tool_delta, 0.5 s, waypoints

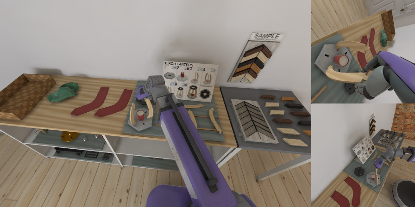R -52 600 564, 27 84 46, -96 25 11, 7, tips 15 28 122, 16 69 123, 7 33 70, -8 29 64, -17 31 57. Base. Head 7 49. Camera 852, 0 75 66, 100 0 0

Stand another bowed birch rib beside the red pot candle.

R499497503500500500493t501510497i501491499m500500500r500500499l501500501
